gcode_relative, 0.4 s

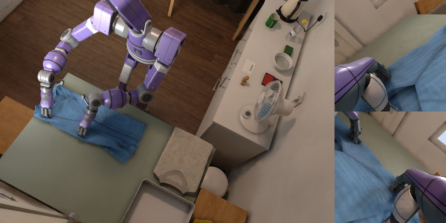R 542 -311 817, 3 1 -100, 93 36 3, 79, tips 14 0 125, 21 94 126, 4 95 125, -12 95 122. L 546 -76 817, 4 0 -100, -100 1 -4, 77, tips 14 -2 125, 21 -94 125, 4 -95 125, -12 -92 122. Base. Camera 957 378 2426, -42 -3 -91, -42 89 16

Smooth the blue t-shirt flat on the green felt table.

T1 G91 G1 X4.1 Y0.1 Z-0.1 A0.0 B-0.2 C-1.8 S96.0
T1 M100 (thumb) 0.0 -7.7 -0.8
T1 M100 (index) 0.0 5.5 0.1
T1 M100 (middle) -0.2 6.0 -0.4
T1 M100 (ring) 0.0 4.7 0.1
T2 G91 G1 X3.9 Y0.3 Z0.0 A-0.2 B0.3 C0.0 S96.0
T2 M100 (thumb) 0.4 8.7 -2.0
T2 M100 (index) -0.5 -4.0 0.4
T2 M100 (middle) 0.3 -6.1 -1.0
T2 M100 (ring) 0.0 -5.4 0.1
